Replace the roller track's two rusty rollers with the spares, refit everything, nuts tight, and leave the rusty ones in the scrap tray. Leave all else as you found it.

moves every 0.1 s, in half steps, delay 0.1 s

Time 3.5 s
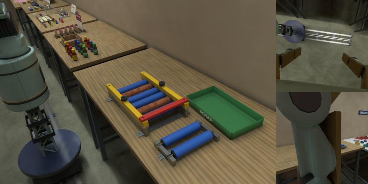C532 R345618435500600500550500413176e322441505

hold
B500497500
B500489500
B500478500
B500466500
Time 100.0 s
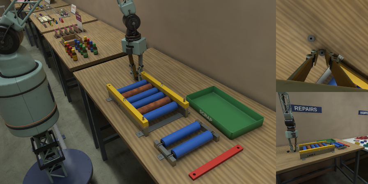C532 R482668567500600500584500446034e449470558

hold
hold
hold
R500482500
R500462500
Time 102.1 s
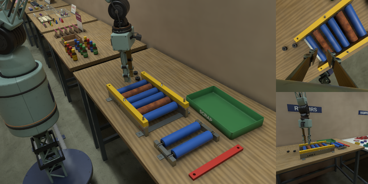C532 R474639515501600502470502404043e427446520

R482506391495566503500
R484508396496566501500
R485510410496566501500
R488514427496562501500
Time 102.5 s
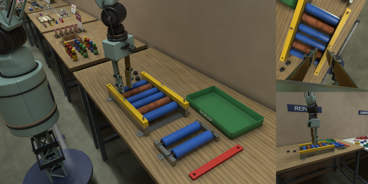C532 R470640493501600502427502431043e425447505

R494516454496538501500
R496512475496514501500
R497506491
R500502498
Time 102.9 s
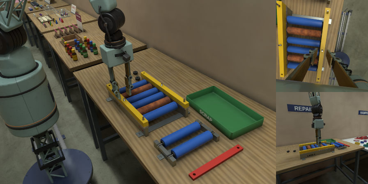C532 R468643484500600501413501451043e425449497

hold
hold
R500518500
R500534500
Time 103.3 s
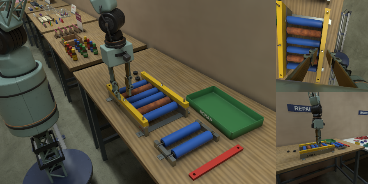C532 R468643484500600500413500450043e426449497

R500538500
R498532500
R500524500
R500518500
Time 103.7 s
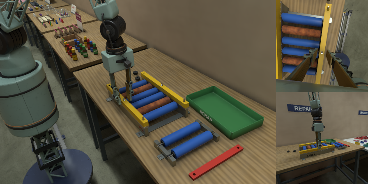C532 R468651484500600500413500450043e431454495

R500508500
hold
hold
R500500500500500500460
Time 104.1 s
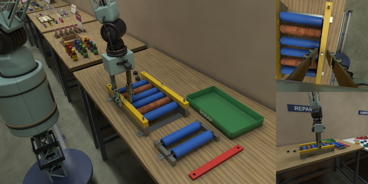C532 R468652484500600500413500450043e433456495

R500500500500498500460
R500500500500500500460
R500498500500500500461
hold
R500500500
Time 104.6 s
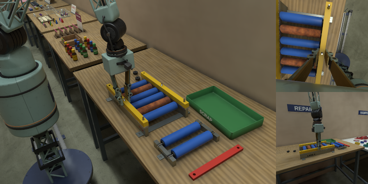C532 R468652484500600500413500450024e433456495

hold
hold
R500478500
R500458500
R498444500
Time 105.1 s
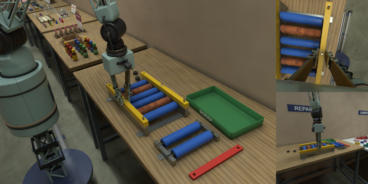C532 R468651484500600500413500450023e432454495

R504444503
R515450517
R531462534
R549478555
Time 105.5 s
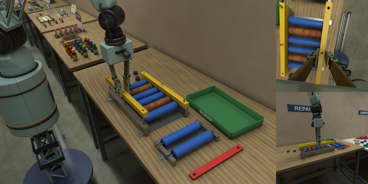C532 R470639485500600500413500450023e423447499

R561486570
R568494575
R568498577
R568502577
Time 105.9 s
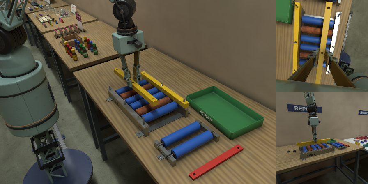C532 R482635499498600499413498450023e427448510

R568504577
R568508575
R568510575
R568512577
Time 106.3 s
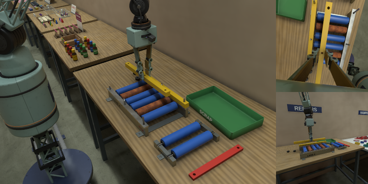C532 R497636515498600499413498450023e435453521

R566516577
R566520575
R566524573
R566528573
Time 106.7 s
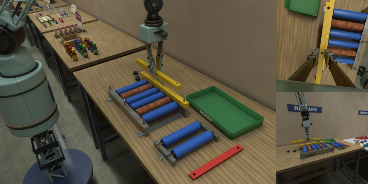C532 R512640532498600499413498450023e443460531

R564532572
R563538570
R561544568
R556556561
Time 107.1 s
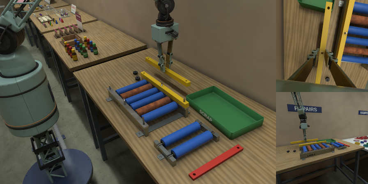C532 R526646547498600499413498450023e453471541

R548566553
R533568534
R517562519
R505546505
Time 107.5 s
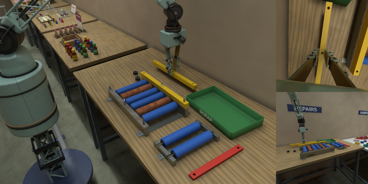C532 R536660559498600499413498450023e463485548

R502530498
hold
R500502498
hold
